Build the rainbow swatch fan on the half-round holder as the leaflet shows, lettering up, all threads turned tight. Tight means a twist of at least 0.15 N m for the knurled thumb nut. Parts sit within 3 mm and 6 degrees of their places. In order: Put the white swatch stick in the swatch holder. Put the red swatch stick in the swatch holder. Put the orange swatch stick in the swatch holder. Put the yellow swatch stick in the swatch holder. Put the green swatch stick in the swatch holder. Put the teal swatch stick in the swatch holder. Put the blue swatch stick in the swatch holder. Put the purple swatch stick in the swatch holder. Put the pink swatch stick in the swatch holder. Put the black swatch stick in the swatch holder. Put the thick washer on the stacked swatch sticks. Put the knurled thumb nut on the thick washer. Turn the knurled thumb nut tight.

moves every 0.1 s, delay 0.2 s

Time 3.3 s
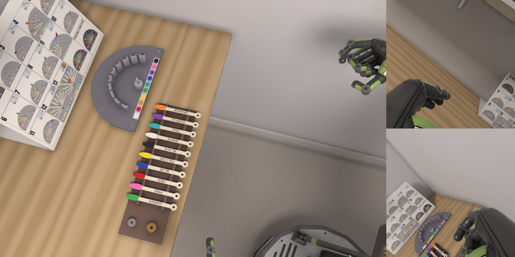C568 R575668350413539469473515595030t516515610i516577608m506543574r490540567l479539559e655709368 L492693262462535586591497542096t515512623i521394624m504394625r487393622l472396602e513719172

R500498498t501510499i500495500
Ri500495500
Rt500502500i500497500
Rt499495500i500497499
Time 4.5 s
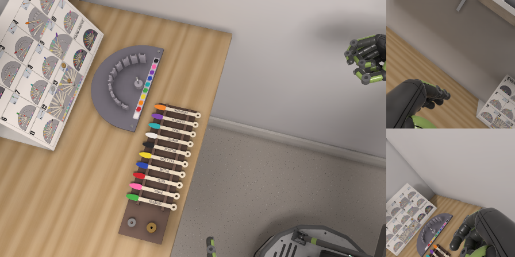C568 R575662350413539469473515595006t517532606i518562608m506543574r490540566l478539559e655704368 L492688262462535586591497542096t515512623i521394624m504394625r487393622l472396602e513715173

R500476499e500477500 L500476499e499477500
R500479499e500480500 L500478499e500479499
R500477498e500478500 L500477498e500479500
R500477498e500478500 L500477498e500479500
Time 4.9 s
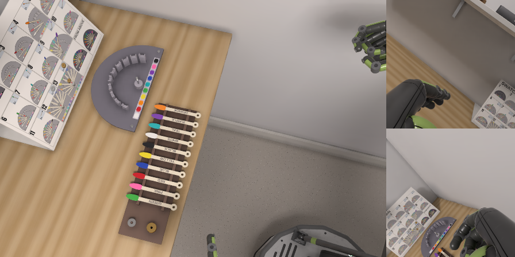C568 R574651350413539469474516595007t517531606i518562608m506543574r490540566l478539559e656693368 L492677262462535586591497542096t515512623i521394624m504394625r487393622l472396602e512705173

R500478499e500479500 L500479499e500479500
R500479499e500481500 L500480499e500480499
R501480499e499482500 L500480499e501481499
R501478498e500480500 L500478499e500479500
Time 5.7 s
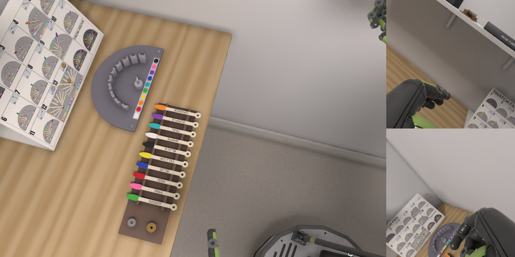C568 R574633350413539469473516595007t517531606i518562608m506543574r490540566l478539559e656674368 L492659262462535586591497542096t515512623i521394624m504394625r487393622l472396602e512686173

L501495499
hold
R501498498
hold
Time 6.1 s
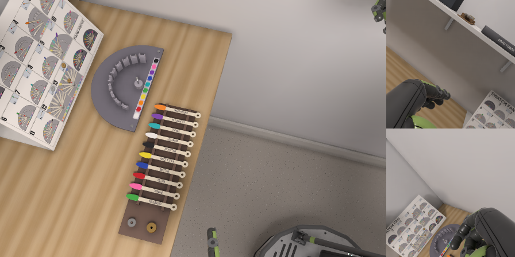C568 R574630350413539469473516595007t517531606i518562608m506543574r490540566l478539559e655671368 L491655262462535586591497542096t515512623i521394624m504394625r487393622l472396602e513681172

hold
B501500501
B505497508
B511492520
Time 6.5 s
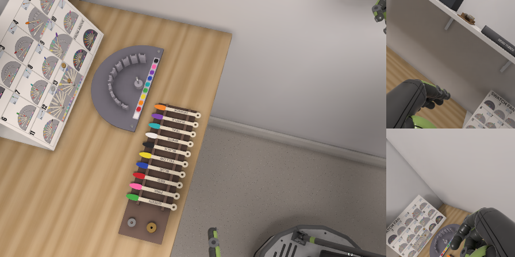C568 R574630350413539469473516595007t517531606i518562608m506543574r490540566l478539559e655670368 L492655262462535586591497542096t515512623i521394624m504394625r487393622l472396602e513681172

B519487534
B527483546
B534480556
B539477564
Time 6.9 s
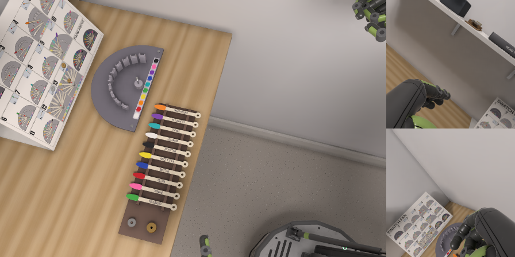C568 R563629351416539463466515593007t517531606i518562608m506543574r490540566l478539559e645670375 L488655257455535583587497548096t515512623i521394624m504394625r487393622l472396602e514681171

B543475571
B545474575
B545474575
B544474573
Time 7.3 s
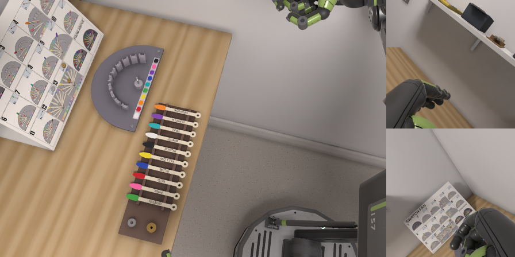C568 R529630356425539447449516584007t517531606i518562608m506543574r490540566l478539559e608670393 L474655249440535572576497565096t515512623i521394624m504394625r487393622l472396602e517681168

B541476569
B536479562
B531481552
B525485541
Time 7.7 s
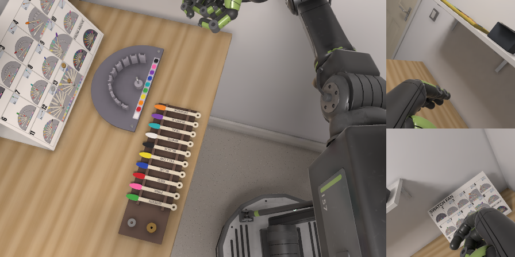C568 R496630352436539434433516573007t517531606i518562608m506543574r490540566l478539559e561670405 L463655237427535559562497578096t515512623i521394624m504394625r487393622l472396602e522681166

B517489529
B509494516
hold
hold
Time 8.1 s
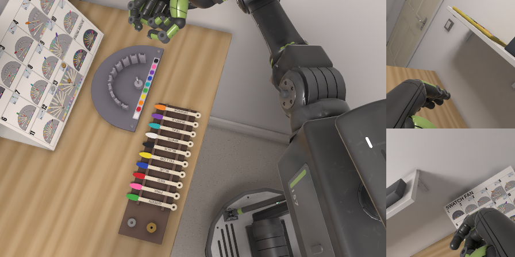C568 R474630346446539425424516563007t517531606i518562608m506543574r490540566l478539559e532670407 L456655226420535549551497586096t515512623i521394624m504394625r487393622l472396602e525681164

hold
hold
hold
hold
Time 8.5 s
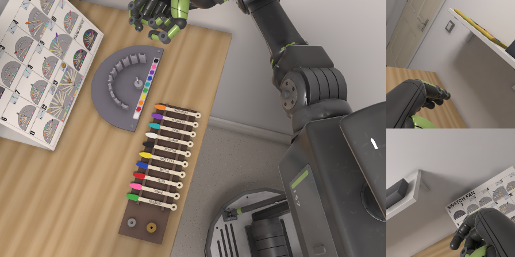C568 R476629345446539425424515563007t517531606i518562608m506543574r490540566l478539559e530670407 L458655226420535548551497586096t515512623i521394624m504394625r487393622l472396602e525681165

L501499499
hold
hold
R502499498
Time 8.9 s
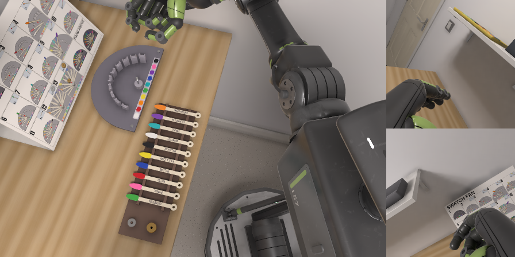C568 R474630346446539425424516563007t517531606i518562608m506543574r490540566l478539559e530670407 L457655226420535549551497586096t515512623i521394624m504394625r487393622l472396602e525681165

R501500496499498500500
R502500492498496499500
R503501486496493498500
R505501481495490498500
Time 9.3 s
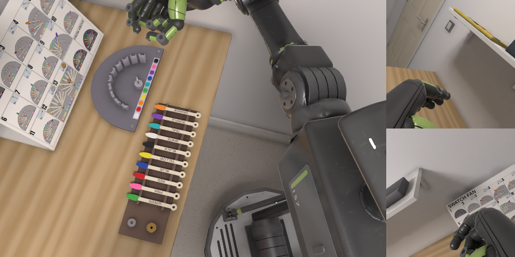C568 R475630344448539424423516561007t517531606i518562608m506543574r490540566l478539559e530671407 L457655226420535549551497586096t515512623i521394624m504394625r487393622l472396602e525681165

R508501476492487497500e501504499
R511500472490485496500e502504500
R513500469487483495500e502506499
R516497467484481494500e500508498
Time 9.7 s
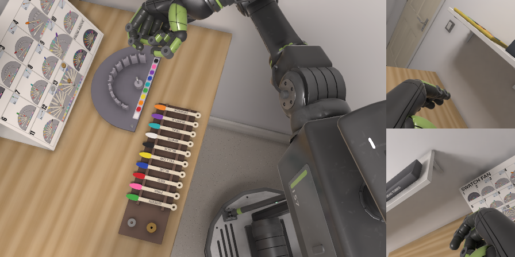C568 R477630335463533413415525546007t517531606i518562608m506543574r490540566l478539559e530671406 L457655226420535548551497586096t515512623i521394624m504394625r487393622l472396602e525681165

R520493466482479492500e500508499
R523489468479478491500e501509498
R525483471475478489500e500510497
R526477476471478486500e501511497
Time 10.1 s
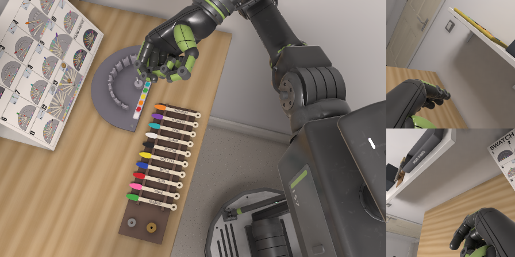C568 R486628321492512401410542512007t517531606i518562608m506543574r490540566l478539559e531674406 L457655226420535548551497586096t515512623i521394624m504394625r487393622l472396602e525681165

R525471483468479483500e502512497
R520465492465480480500e503512497 L501499500
R513461502463482477500e504512497
R502460512461484474500e503514496
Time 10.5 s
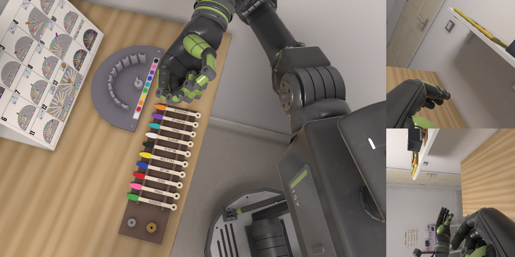C568 R497616312521467408425555463007t517531606i518562608m506543574r490540566l478539559e531678405 L457655226420535548551497586096t515512623i521394624m504394625r487393622l472396602e525681165

R490462522460486471500e504514496
R476468531459488467500e505513496
R462479537459490463500e506513496
R451493540461493460500e506514496
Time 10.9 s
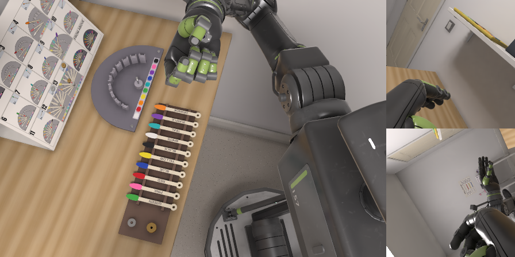C568 R495598320513416447461544419007t517531606i518562608m506543574r490540566l478539559e533683404 L457655226420535549551497586096t515512623i521394624m504394625r487393622l472396602e525681165

R442510541463495457500e507513495
R437529539465496454500
R437548533467497452500e508512496
R442565525470498451500e507513495
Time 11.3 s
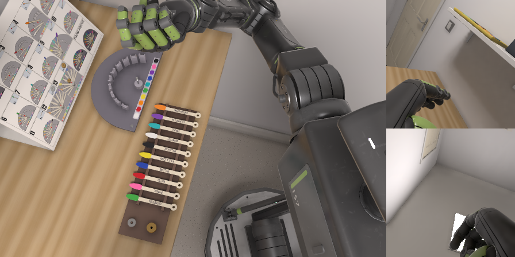C568 R470597339458409499487507401007t517531606i518562608m506543574r490540566l478539559e536688402 L457655226420535549551497586096t515512623i521394624m504394625r487393622l472396602e525681165

R451579516474498449500e508511496
R463591507477497448500e509510496
R477598500481497449500e509509497
R489600498485498449500e508506499
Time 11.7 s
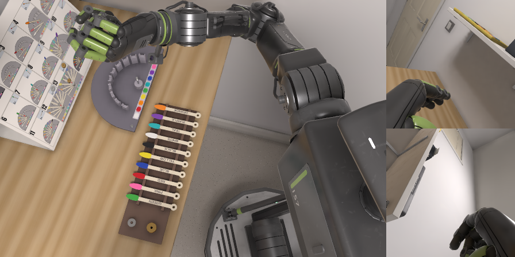C568 R444630350409467524484476404007t517531606i518562608m506543574r490540566l478539559e539693400 L457655226420535549551497586096t515512623i521394624m504394625r487393622l472396602e525681165

R501597499488498451500e507504499
R513592498491498453500e506502499
R524583497493497456500e505501499
R532572495495496459500e504500500
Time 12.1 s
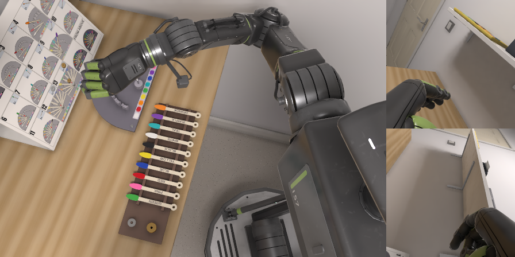C568 R439671350409535521469473409007t517531606i518562608m506543574r490540566l478539559e543696399 L457655226420535548551497586096t515512623i521394624m504394625r487393622l472396602e525681165

R538562494495495462500e503499500
R541550493496494465500e503499501
R541539493496493469500e502500500
R539529494496493474500e502500500
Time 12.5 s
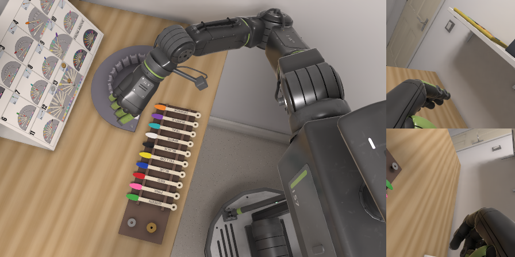C568 R455709347451586510462489408007t517531606i518562608m506543574r490540566l478539559e546697398 L457655226420535549551497586096t515512623i521394624m504394625r487393622l472396602e525681165

R536522495497494477500e502500501
R530516497498495481500e501500501
R524510497498495485500e500499501
R519507498498496489500e501499500
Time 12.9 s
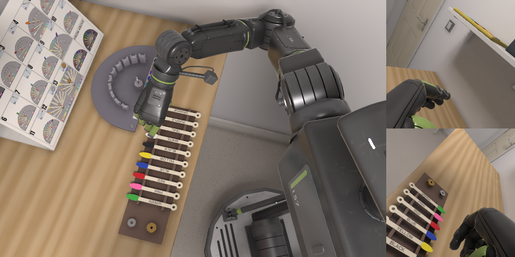C568 R473722345485599503469498405007t517531606i518562608m506543574r490540566l478539559e548698398 L457655226420535548551497586096t515512623i521394624m504394625r487393622l472396602e525681165

R513504499499498493500e501500500
R507501499
R503499499500500499500
hold
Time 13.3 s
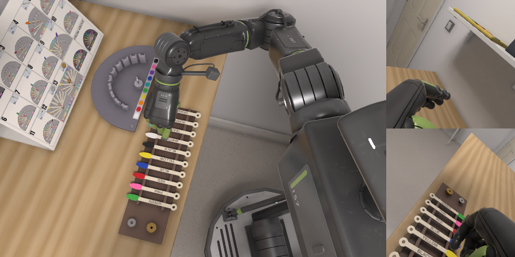C568 R480725344500600500473500404007t517531606i518562608m506543574r490540566l478539559e548698398 L457655226420535549551497586096t515512623i521394624m504394625r487393622l472396602e525681165

hold
R504510499
R509521497
R512528496
R512530497
